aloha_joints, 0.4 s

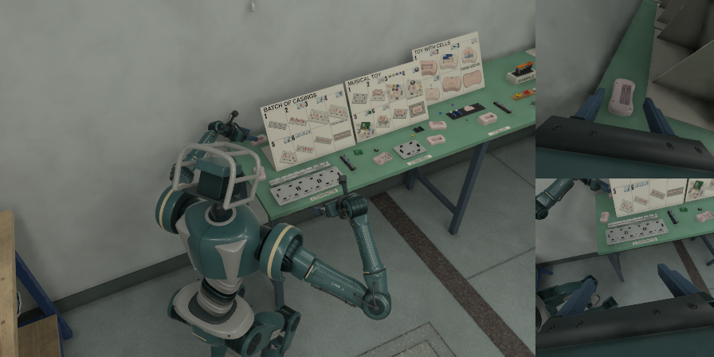R joints -2 74 50 136 -62 86 -5, 309 -267 1070, 48 57 -67, 80 -60 6, 110. L joints 60 36 -33 52 -102 54 -38, 726 338 877, 72 -41 -56, -49 -87 0, 68. Torso joints 288. Base. Camera -725 -682 2242, 61 40 -68, 50 -86 -6
[1.039, 0.629, -0.568, 0.913, -1.780, 0.940, -0.658, 0.62, -0.026, 1.293, 0.876, 2.369, -1.086, 1.509, -0.092, 1.00, 0.288, 0.000, 0.000, 0.000]

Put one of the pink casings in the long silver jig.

[1.010, 0.590, -0.564, 0.844, -1.759, 0.882, -0.739, 0.62, -0.026, 1.293, 0.876, 2.369, -1.086, 1.510, -0.092, 1.00, 0.289, 0.000, 0.000, 0.000]
